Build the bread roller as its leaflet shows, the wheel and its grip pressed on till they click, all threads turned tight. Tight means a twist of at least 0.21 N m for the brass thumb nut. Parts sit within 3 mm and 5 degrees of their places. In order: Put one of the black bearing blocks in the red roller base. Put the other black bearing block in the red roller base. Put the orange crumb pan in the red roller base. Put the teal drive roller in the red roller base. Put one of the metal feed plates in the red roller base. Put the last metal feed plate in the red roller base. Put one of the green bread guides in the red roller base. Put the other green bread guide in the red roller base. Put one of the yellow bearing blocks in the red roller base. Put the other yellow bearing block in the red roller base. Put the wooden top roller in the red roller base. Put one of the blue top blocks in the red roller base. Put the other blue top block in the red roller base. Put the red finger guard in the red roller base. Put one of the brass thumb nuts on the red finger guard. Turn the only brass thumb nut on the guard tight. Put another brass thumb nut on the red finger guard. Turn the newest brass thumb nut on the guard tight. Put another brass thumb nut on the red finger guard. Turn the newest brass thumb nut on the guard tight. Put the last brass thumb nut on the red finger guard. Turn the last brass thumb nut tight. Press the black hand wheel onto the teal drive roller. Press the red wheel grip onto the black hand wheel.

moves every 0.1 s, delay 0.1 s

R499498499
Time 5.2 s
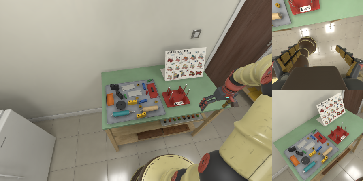C552 R616671350500600500600500505132e566538283

B502497502
B506491509
B512481518
B519471527
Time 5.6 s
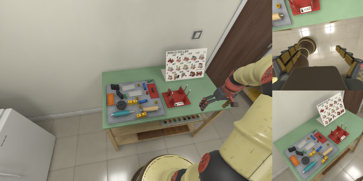C552 R617671351500600500600500505132e568539284

B525462535
B531455542
B536449548
B539445553
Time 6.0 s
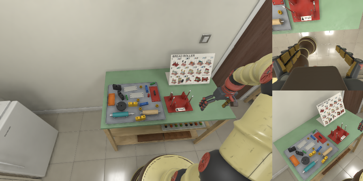C552 R616671351500600500600500505132e567539284

B541442556
B542441557
B541442556
B539444553
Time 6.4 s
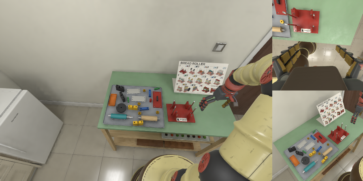C552 R616672350500600500600500505132e566539283

B536448549
B533453544
B527461538
B521469530
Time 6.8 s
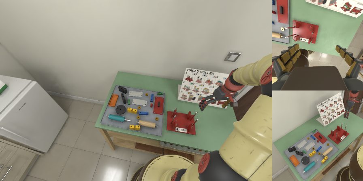C552 R615672350500600500600500505132e564538281

B515478521
B508488511
hold
hold
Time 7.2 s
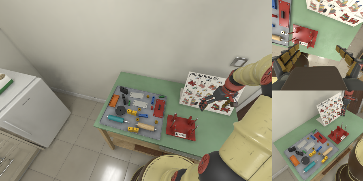C552 R615672349500600500600500505132e564538281

hold
hold
hold
hold
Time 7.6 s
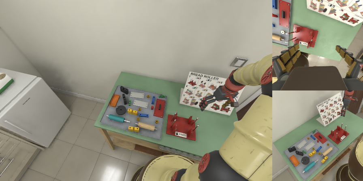C552 R616671350500600500600500505132e567539283

hold
hold
R491500503500499500460
R482503509500497500460
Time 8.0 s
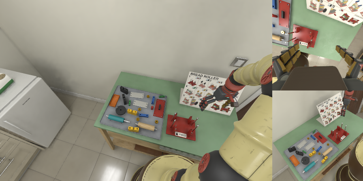C552 R615672351500600500600500506132e566539283

R469507516500494500460
R458509521500492500500
R451510525500492500460
R449510527501491500460
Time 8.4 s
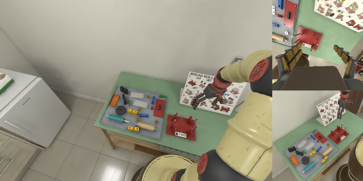C552 R601676359501600499599500515112e562540288

R448510527501491501460
R448511526501491501460
R449511527501491501460
R448511527501490501460
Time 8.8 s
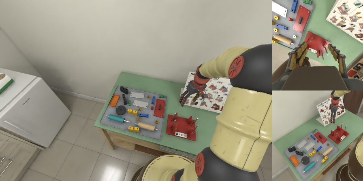C552 R581681370501600500596499527075e556542295

R448511527501490501461
R448511527501491501500
R449511527501491501500
R449511527500491501500
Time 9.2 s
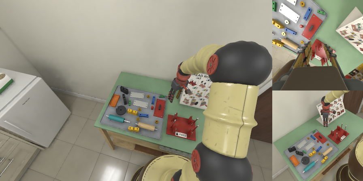C552 R560685382501600500592499539039e549546304

R449511527500491501500
R449511528501491501500
R449511528501490501500
R450511527501490501500
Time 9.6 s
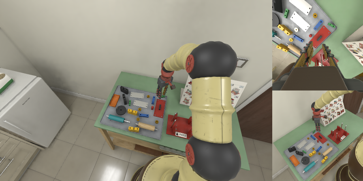C552 R540691393501600499586500551036e540553313

R450511528501491501500
R450511528501491501500
R450511527501491501500
R450511528501491501500
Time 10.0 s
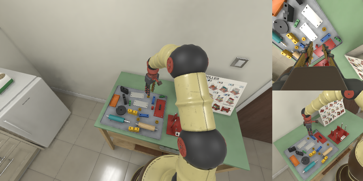C552 R520696405501600499579500561036e531561323

R450511528501491501500
R450511528501491501500
R450510527501490501500
R451510527501490501500
